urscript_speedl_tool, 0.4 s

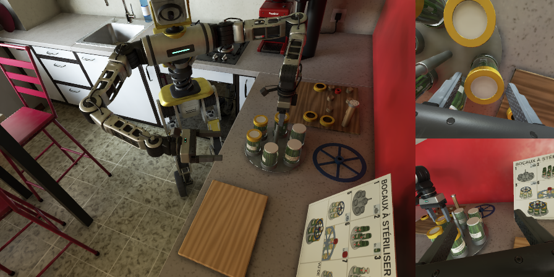R -28 616 546, 99 10 1, 1 0 -100, 95. L 240 728 782, 0 100 0, 30 0 95, 73. Base. Camera 1725, -7 73 68, 99 10 0

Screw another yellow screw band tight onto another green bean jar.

speedl(in_tool([0.000, 0.000, 0.000, 0.00, 0.00, 0.00]), a=5) # right
rq_move(35) # right
speedl(in_tool([-0.030, 0.070, -0.088, 0.00, 0.00, -0.10]), a=5) # left
rq_move(85) # left
set_base([0.000, 0.000, 0.000])
